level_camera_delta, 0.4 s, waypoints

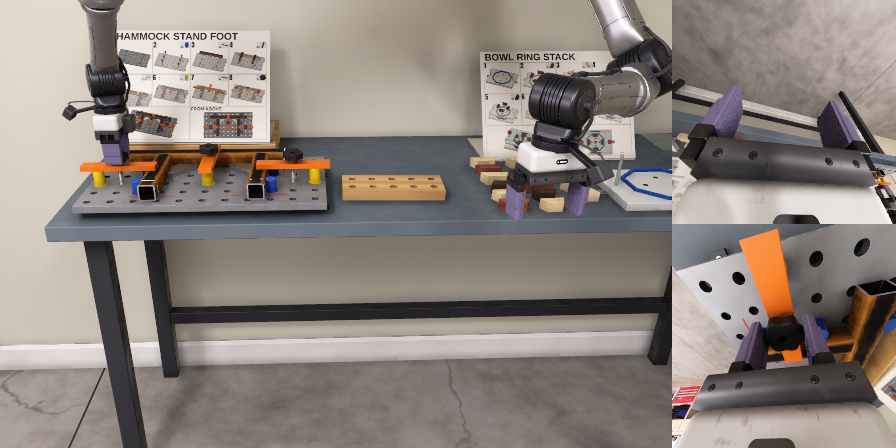R -498 487 1366, 0 100 0, -1 0 100, 45. L 334 414 918, 0 100 0, -98 0 -20, 94. Base. Camera 593, 0 44 90, 100 0 0

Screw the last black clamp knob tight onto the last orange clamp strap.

R500500500500503500511 L500500500 B500500500
